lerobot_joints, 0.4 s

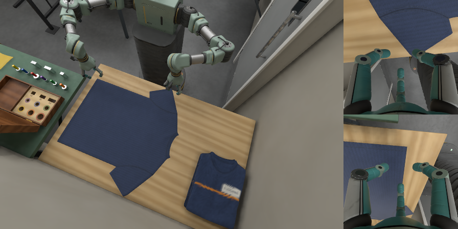R joints 105 35 -102 79 -113 108 34, 575 -235 919, 0 0 -100, -90 44 0, 61, tips 0 -38 147, 33 19 147, -33 19 147. L joints 105 53 -95 109 -124 114 -51, 485 295 927, 11 6 -99, 36 -93 -2, 55, tips 0 37 147, 30 -17 146, -30 -17 146. Torso joints 255. Base. Camera 956 416 1822, -32 -8 -94, -36 93 4
{"right_j1.pos": 104.8, "right_j2.pos": 35.2, "right_j3.pos": -101.6, "right_j4.pos": 79.4, "right_j5.pos": -112.6, "right_j6.pos": 108.4, "right_j7.pos": 34.0, "right_grip.pos": 43, "right_thumb_x.pos": 0.0, "right_thumb_y.pos": -38.2, "right_thumb_z.pos": 146.7, "right_index_x.pos": 33.2, "right_index_y.pos": 19.0, "right_index_z.pos": 146.7, "right_middle_x.pos": -33.2, "right_middle_y.pos": 19.0, "right_middle_z.pos": 146.7, "left_j1.pos": 105.2, "left_j2.pos": 53.4, "left_j3.pos": -95.3, "left_j4.pos": 109.3, "left_j5.pos": -124.2, "left_j6.pos": 113.7, "left_j7.pos": -51.1, "left_grip.pos": 39, "left_thumb_x.pos": 0.0, "left_thumb_y.pos": 37.0, "left_thumb_z.pos": 146.6, "left_index_x.pos": 30.0, "left_index_y.pos": -17.4, "left_index_z.pos": 146.4, "left_middle_x.pos": -30.1, "left_middle_y.pos": -17.5, "left_middle_z.pos": 146.4, "t1.pos": 254.9, "forward.pos": 0.0, "left.pos": 0.0, "turn_left.pos": 0.0}

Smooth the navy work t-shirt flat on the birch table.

{"right_j1.pos": 98.5, "right_j2.pos": 35.9, "right_j3.pos": -102.1, "right_j4.pos": 78.1, "right_j5.pos": -113.1, "right_j6.pos": 101.3, "right_j7.pos": 25.7, "right_grip.pos": 31, "right_thumb_x.pos": 0.0, "right_thumb_y.pos": -30.2, "right_thumb_z.pos": 146.7, "right_index_x.pos": 25.0, "right_index_y.pos": 14.2, "right_index_z.pos": 146.7, "right_middle_x.pos": -25.0, "right_middle_y.pos": 14.2, "right_middle_z.pos": 146.7, "left_j1.pos": 95.4, "left_j2.pos": 49.5, "left_j3.pos": -94.1, "left_j4.pos": 109.8, "left_j5.pos": -122.3, "left_j6.pos": 107.6, "left_j7.pos": -46.3, "left_grip.pos": 29, "left_thumb_x.pos": 0.0, "left_thumb_y.pos": 28.5, "left_thumb_z.pos": 145.6, "left_index_x.pos": 22.8, "left_index_y.pos": -13.3, "left_index_z.pos": 145.4, "left_middle_x.pos": -22.8, "left_middle_y.pos": -13.3, "left_middle_z.pos": 145.4, "t1.pos": 254.9, "forward.pos": 0.1, "left.pos": 0.1, "turn_left.pos": 0.0}
